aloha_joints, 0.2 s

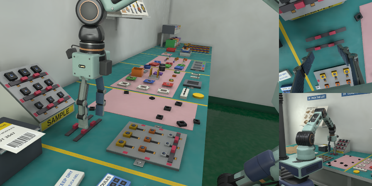R joints -21 54 -2 67 3 58 19, 618 218 47, -1 1 -100, -1 -100 -1, 78. Torso joints 307. Base. Camera 330 708 330, 28 -90 -34, -94 -32 8
[-0.371, 0.948, -0.039, 1.177, 0.051, 1.019, 0.327, 0.56, 0.307, 0.000, 0.000, 0.000]

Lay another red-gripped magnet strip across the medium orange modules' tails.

[-0.371, 0.973, -0.041, 1.147, 0.049, 1.013, 0.328, 0.56, 0.307, 0.000, 0.000, 0.000]
